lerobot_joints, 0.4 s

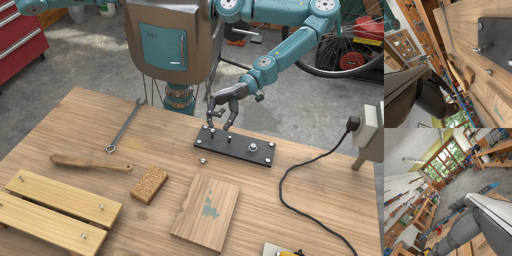R joints 105 33 -47 130 -128 83 -32, 448 -11 1339, 33 93 -14, 93 -35 -10, 96, tips 15 -12 123, 21 106 124, 4 106 125. L joints 52 97 -61 128 -18 0 24, 501 331 1009, 92 8 -37, -9 100 0, 15, tips 15 -26 124, 15 -67 125, 6 -44 74. Torso joints 265. Camera 1059 448 1609, -64 -23 -74, -34 94 0
{"right_j1.pos": 104.9, "right_j2.pos": 32.5, "right_j3.pos": -47.0, "right_j4.pos": 130.0, "right_j5.pos": -127.6, "right_j6.pos": 83.5, "right_j7.pos": -31.7, "right_grip.pos": 100, "right_thumb_x.pos": 15.0, "right_thumb_y.pos": -12.0, "right_thumb_z.pos": 123.1, "right_index_x.pos": 21.2, "right_index_y.pos": 105.6, "right_index_z.pos": 124.3, "right_middle_x.pos": 4.0, "right_middle_y.pos": 106.3, "right_middle_z.pos": 125.3, "left_j1.pos": 51.9, "left_j2.pos": 96.8, "left_j3.pos": -60.7, "left_j4.pos": 128.1, "left_j5.pos": -17.6, "left_j6.pos": 0.2, "left_j7.pos": 24.0, "left_grip.pos": 16, "left_thumb_x.pos": 14.7, "left_thumb_y.pos": -25.6, "left_thumb_z.pos": 124.0, "left_index_x.pos": 15.4, "left_index_y.pos": -67.4, "left_index_z.pos": 125.2, "left_middle_x.pos": 6.3, "left_middle_y.pos": -43.8, "left_middle_z.pos": 74.1, "t1.pos": 265.2}

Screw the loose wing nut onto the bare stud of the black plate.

{"right_j1.pos": 104.9, "right_j2.pos": 32.5, "right_j3.pos": -47.0, "right_j4.pos": 130.0, "right_j5.pos": -127.6, "right_j6.pos": 83.5, "right_j7.pos": -31.7, "right_grip.pos": 100, "right_thumb_x.pos": 15.0, "right_thumb_y.pos": -12.0, "right_thumb_z.pos": 123.1, "right_index_x.pos": 21.2, "right_index_y.pos": 105.6, "right_index_z.pos": 124.3, "right_middle_x.pos": 4.0, "right_middle_y.pos": 106.3, "right_middle_z.pos": 125.3, "left_j1.pos": 26.7, "left_j2.pos": 94.3, "left_j3.pos": -34.9, "left_j4.pos": 130.8, "left_j5.pos": 18.3, "left_j6.pos": -16.8, "left_j7.pos": 19.7, "left_grip.pos": 16, "left_thumb_x.pos": 14.8, "left_thumb_y.pos": -25.4, "left_thumb_z.pos": 124.0, "left_index_x.pos": 15.0, "left_index_y.pos": -67.9, "left_index_z.pos": 125.3, "left_middle_x.pos": 6.2, "left_middle_y.pos": -43.8, "left_middle_z.pos": 74.1, "t1.pos": 265.2}
